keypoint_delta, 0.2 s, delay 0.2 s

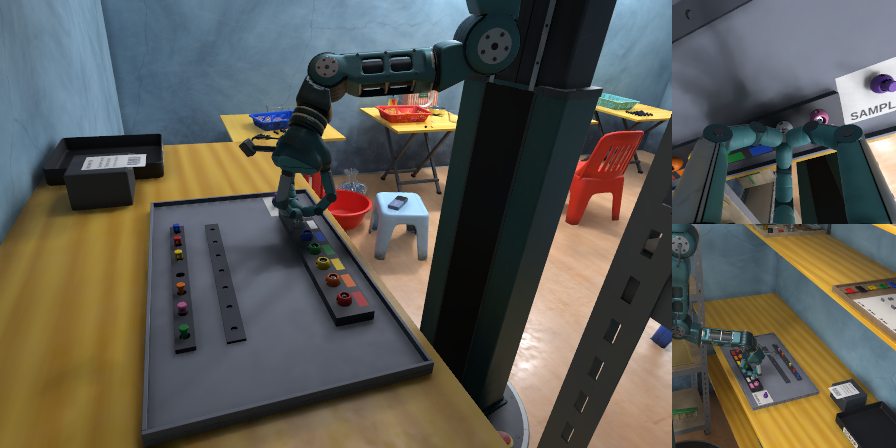R -47 350 700, -1 100 -2, 52 3 86, 6, tips 0 -11 137, 10 6 137, -9 5 137. Base. Camera 394, 2 46 89, 100 -5 0

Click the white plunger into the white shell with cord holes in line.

R500504500503499505497499495t500514488i483489483m516490486 B500500500
